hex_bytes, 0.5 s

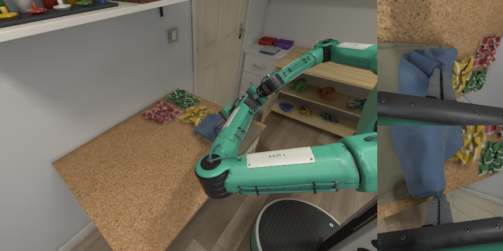R 301 619 883, -44 81 39, -68 -59 45, 2. L 130 617 699, -45 81 38, -61 -59 53, 3. Base. Camera 1555, -3 66 75, 100 4 0

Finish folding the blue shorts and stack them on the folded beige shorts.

83366F83876D7ED7FAFFF80C66D84976280680CFC6800800800
